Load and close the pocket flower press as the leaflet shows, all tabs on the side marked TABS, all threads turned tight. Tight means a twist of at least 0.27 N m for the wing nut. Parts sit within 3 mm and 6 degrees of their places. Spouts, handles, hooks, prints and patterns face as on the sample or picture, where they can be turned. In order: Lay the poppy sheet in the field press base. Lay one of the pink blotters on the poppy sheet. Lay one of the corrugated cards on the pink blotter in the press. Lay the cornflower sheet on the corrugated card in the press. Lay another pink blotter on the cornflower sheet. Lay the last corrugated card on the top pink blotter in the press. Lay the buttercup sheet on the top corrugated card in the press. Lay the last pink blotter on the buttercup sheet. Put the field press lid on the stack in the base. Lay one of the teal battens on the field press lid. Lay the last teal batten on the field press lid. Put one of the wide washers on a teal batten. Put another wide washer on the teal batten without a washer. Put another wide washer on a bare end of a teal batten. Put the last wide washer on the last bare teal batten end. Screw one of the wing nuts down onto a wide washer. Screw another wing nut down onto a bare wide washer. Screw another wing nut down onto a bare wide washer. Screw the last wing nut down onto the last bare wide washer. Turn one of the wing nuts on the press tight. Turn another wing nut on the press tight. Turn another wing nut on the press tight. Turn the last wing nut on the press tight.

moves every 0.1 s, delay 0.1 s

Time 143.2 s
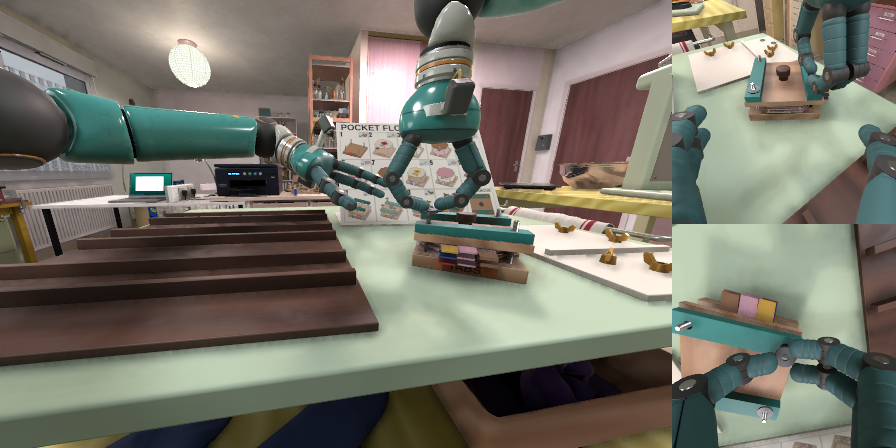C513 R532512324500600500401500513009t500486629i512512631m488512630e598446292 L515508344582542462455508411126t500579643i512423644m488423644e419487308

R500505499
R500505500
R500505500
R500505500
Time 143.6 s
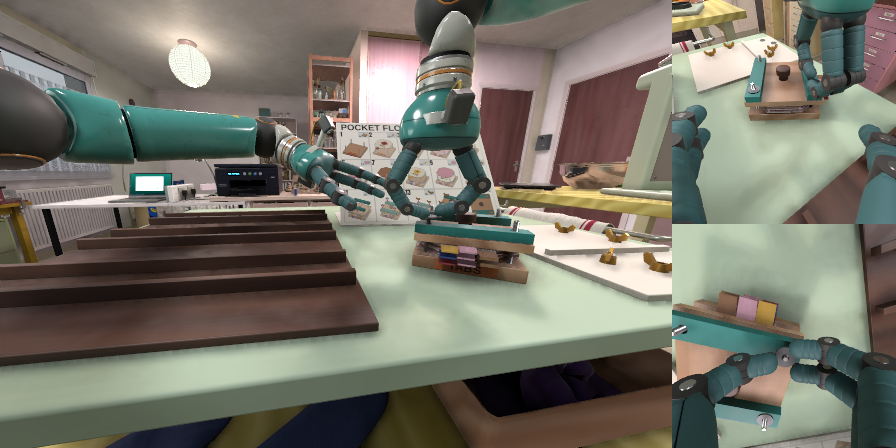C513 R533514324500600499401500513009t500486629i512512631m488512630e599447292 L515508344582542462455508411126t500579643i512423644m488423644e419487308

R500504500
hold
hold
hold
Rt500501500i500498499m500499500
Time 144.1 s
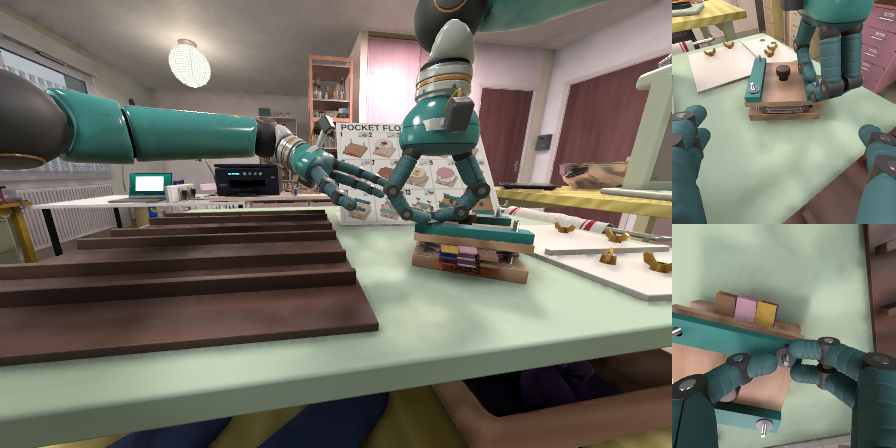C513 R533516324500600499401500513009t500486629i512512631m488512630e599448292 L515508344582542462455508411126t500579643i512423644m488423644e419487308

Rt500499500i500499500m500499500
Rt500498500i500502500m500502500
Rt500497500i500504500m500504500
Rt500497500
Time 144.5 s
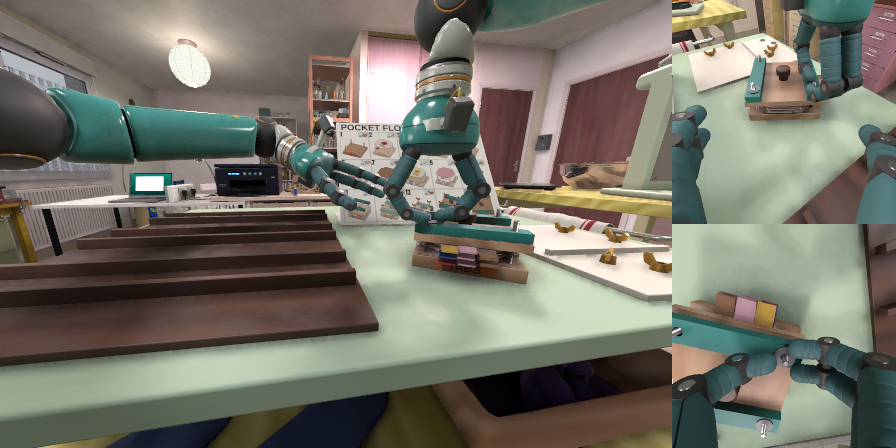C513 R533516324500600499401500513011t500485629i512513631m488513630e599448292 L515508344582542462455508411126t500579643i512423644m488423644e419487308

Ri500503500
Ri500502500
Rm500501500
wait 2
R500487500
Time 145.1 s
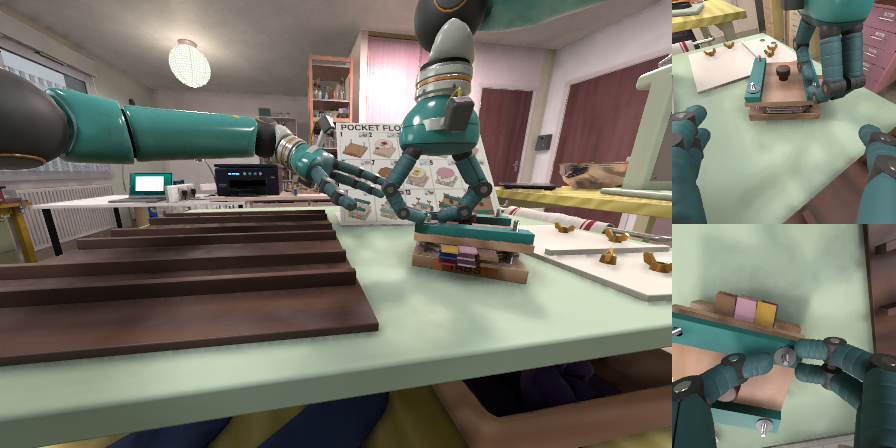C513 R533516324500600499401500513017t500482629i512517631m488516630e599448292 L515508344582542462455508411126t500579643i512423644m488423644e419487308

R503475499
R517475497500497500500
R534482493500494500500e527491479
R545490491500492500500e535494472
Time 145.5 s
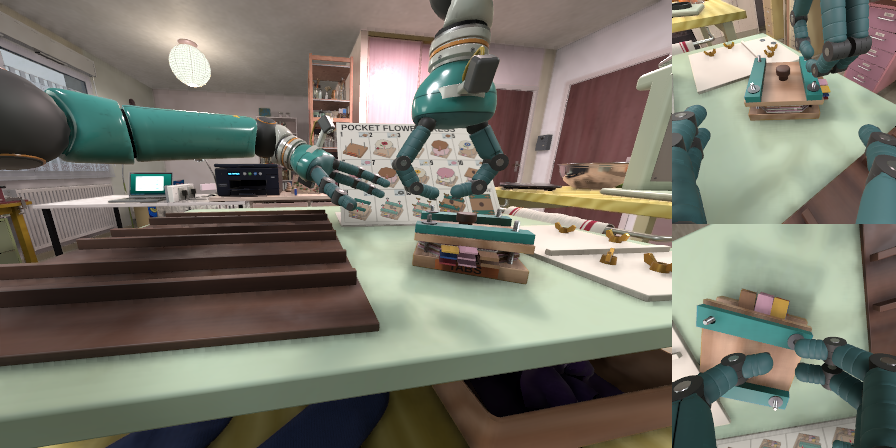C513 R538507323500600500401500510017t500482629i512517631m488516630e602445289 L515508344582542462455508411126t500579643i512423644m488423644e419487308

R548497490500491500500e536499469
R549501490500490500500
R550500490500490500500
R550499490500491500500
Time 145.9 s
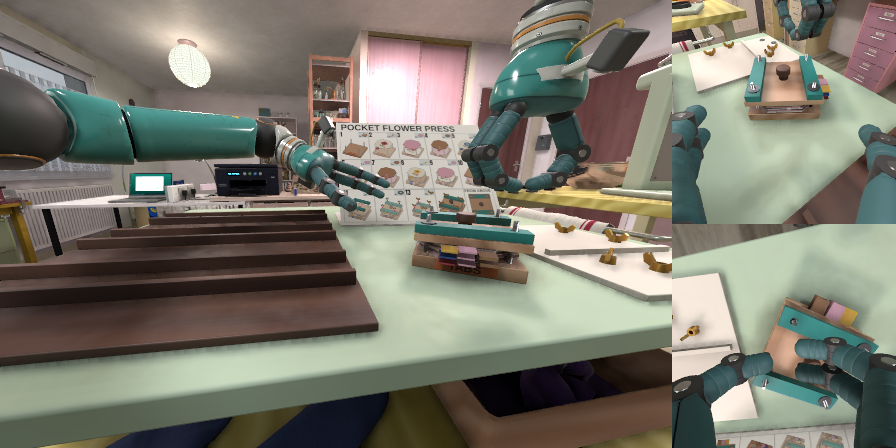C513 R559505319500600500400500496017t500482629i512517631m488516630e617444276 L515508344582542462455508411126t500579643i512423644m488423644e419488308

R550500490499491500500
R550500490499491500500
R549500490500491500500
R549500490500490499500e516499464
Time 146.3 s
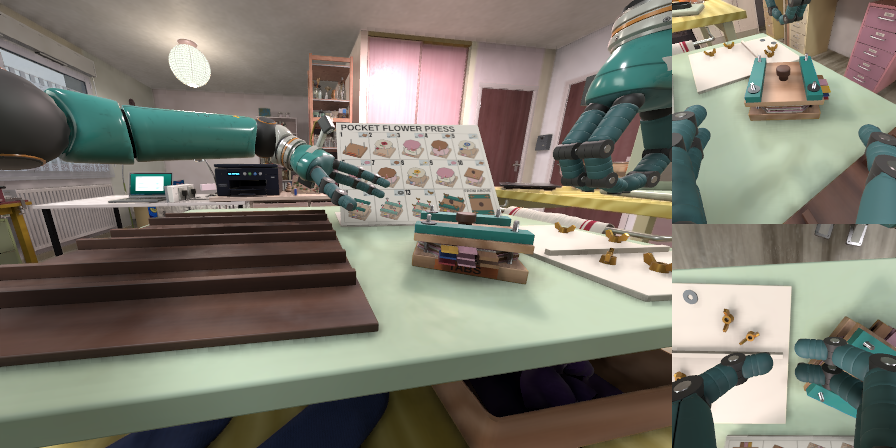C513 R582505314499600500402499482017t500482629i512517631m488516630e629446260 L515508344582542462455508411126t500579643i512423644m488423644e419487308

R549500490500490499500
R549501490500491500500
R548505490500491500500
R537518493500493499500
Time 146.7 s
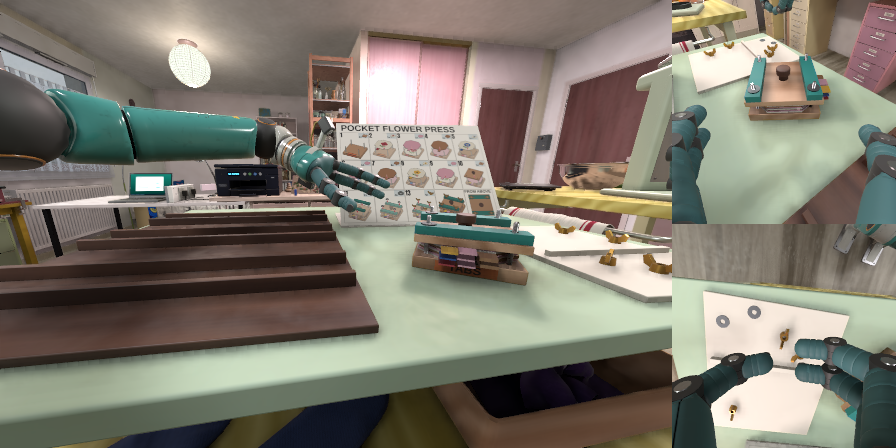C513 R601506303499600500405499470017t500482629i512517631m488516630e632446237 L513508339582542461453508412126t500579643i512423644m488423644e417487304

R524532495500495499500
R511533498
R503525499
R500513500
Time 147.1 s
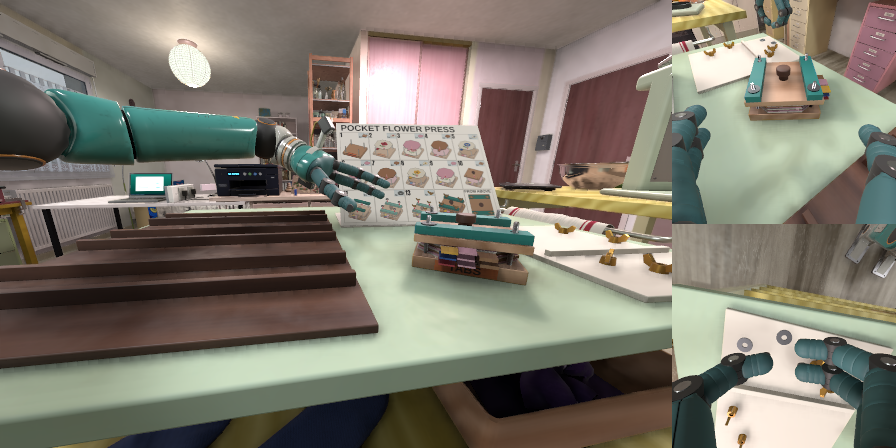C513 R610518301500600500407500464017t500482629i512517631m488516630e634448231 L513508339582542461453508412126t500579643i512423644m488423644e417487304

R499504500
hold
hold
R500508501
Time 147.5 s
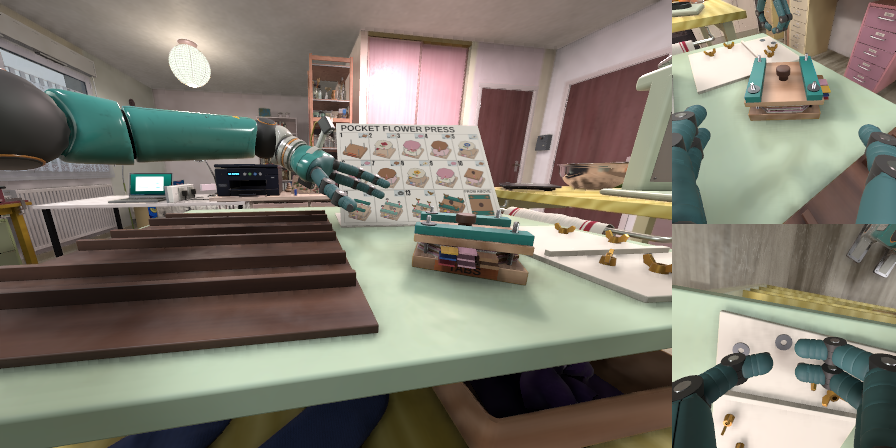C513 R610520301500600500407500464017t500482629i512517631m488516630e634449231 L513508339582542461453508412126t500579643i512423644m488423644e417487304

R500515502
R500517502
R500515501
R500512500501499500500
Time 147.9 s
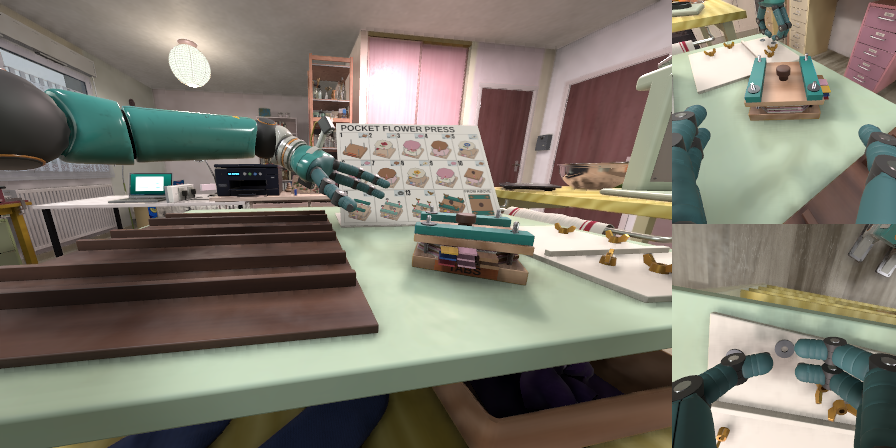C513 R610526301500600500407500464017t500482629i512517631m488516630e634450233 L513508339582542461453508412126t500579643i512423644m488423644e417487304

R500508500
R500504500
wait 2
Rt500505500i500495500m500495500
hold
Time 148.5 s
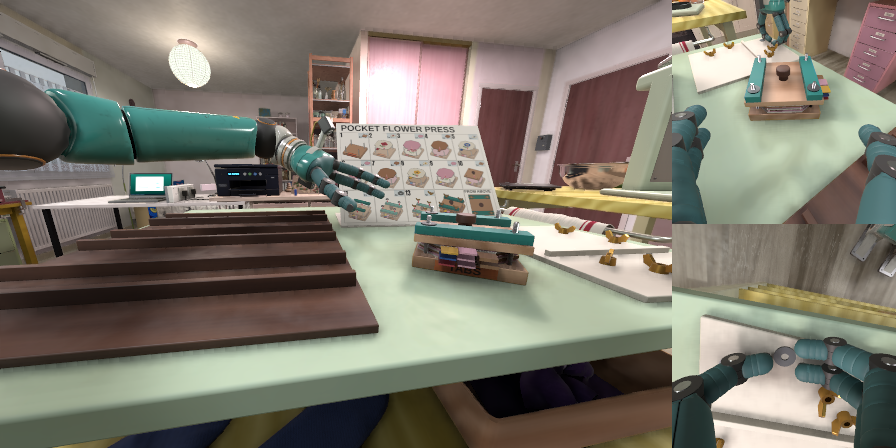C513 R610529301500600501407500463017t500482629i512517630m488516630e634450233 L513508339582542461453508412126t500579643i512423644m488423644e417487304

Rt500505500
R500501500t500503500i500495500m500495500
Rt500499500i500499500m500499500
Rt500501499i500498499m500498499
Rt500502498
